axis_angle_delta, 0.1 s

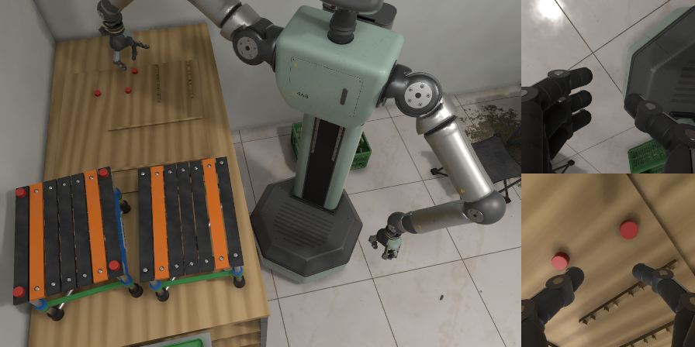R 40 -819 939, -1 2 -100, -100 -1 1, 45, tips 0 -32 145, 23 101 131, 0 31 146, -23 98 133. L 154 354 534, 0 0 -100, 0 -100 0, 30, tips 0 25 145, 23 -23 146, 0 -23 146, -23 -23 146. Base. Camera 919 195 2050, -48 -24 -84, -44 90 0

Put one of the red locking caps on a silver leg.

right position: -0.5 -0.4 -0.5; rotation: 0.04 0.06 1.00 1.0; gripper: 4.6; thumb: 0.0 -0.1 0.0; index: 0.0 0.2 -0.2; middle: 0.0 0.0 0.1; ring: 0.0 0.5 -0.4
left position: 0.0 0.0 0.0; rotation: -0.41 -0.91 0.01 0.1; gripper: 3.0; thumb: 0.0 0.0 -0.1; index: 0.0 0.0 0.0; middle: 0.0 0.0 0.0; ring: 0.0 0.0 0.0
base: 0.0 0.0 0.0
